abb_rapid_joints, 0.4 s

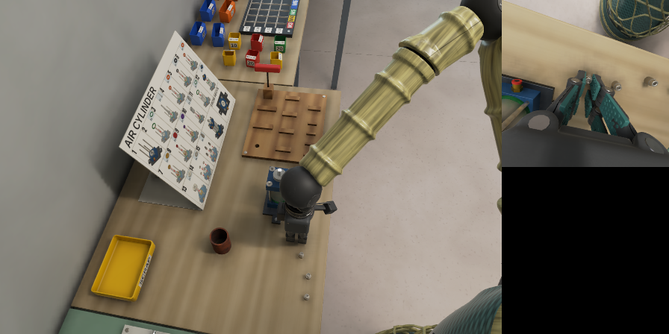R joints 144 31 42 127 -57 -57 47, 557 -100 21, 0 0 -100, -33 94 0, 11. Torso joints 453. Base. Camera 403 276 921, 33 -46 -83, -86 -51 -7
MoveAbsJ [143.7,31.0,42.4,126.8,-56.7,-57.4,46.8], vmax, fine, tool0;
g_MoveTo 10.7;
Set_torso [452.8];
Set_base [0.0,0.0,0.0];

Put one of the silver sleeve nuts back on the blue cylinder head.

MoveAbsJ [144.8,31.4,42.9,126.4,-55.5,-58.6,45.9], vmax, fine, tool0;
g_MoveTo 0.0;
Set_base [0.1,0.0,0.0];
